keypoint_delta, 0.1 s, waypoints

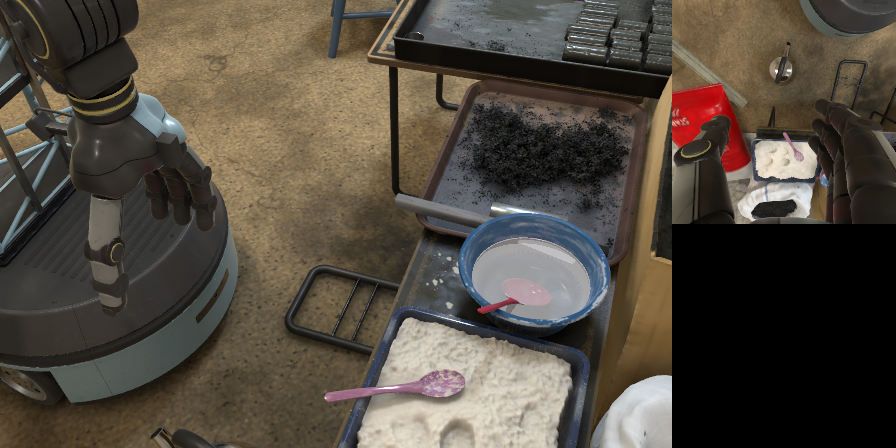R -240 557 540, 0 100 0, 37 0 93, 113, tips 0 -86 178, 30 50 186, 0 50 186, -30 50 186. Camera 1294, -5 71 70, 100 7 0

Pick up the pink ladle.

R500500500506500515494500485t500503501i500486499m500486499r500486499
